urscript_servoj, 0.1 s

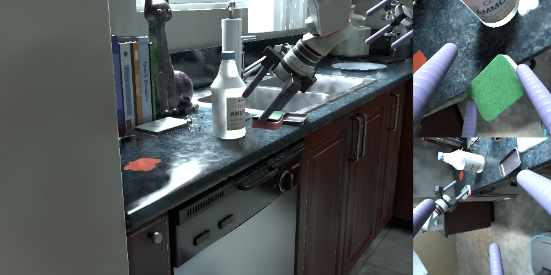R joints 141 101 58 124 105 66 -21, 526 -307 255, 51 71 -49, 58 -70 -41, 116. L joints 121 39 58 118 43 79 41, 652 137 104, 61 9 -79, -27 -91 -31, 85. Torso joints 732. Camera 115 1074 349, 58 -77 -28, -80 -60 -2
servoj([2.4663, 1.7562, 1.0197, 2.1612, 1.8260, 1.1578, -0.3750]) # right
rq_move(0) # right
servoj([2.1098, 0.6751, 1.0187, 2.0571, 0.7527, 1.3825, 0.7116]) # left
rq_move(67) # left
set_torso([0.732])

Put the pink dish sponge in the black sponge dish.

servoj([2.4724, 1.7925, 1.0467, 2.1065, 1.8157, 1.2610, -0.4649]) # right
servoj([2.0873, 0.5657, 1.0613, 2.0281, 0.7683, 1.4085, 0.7621]) # left
rq_move(68) # left
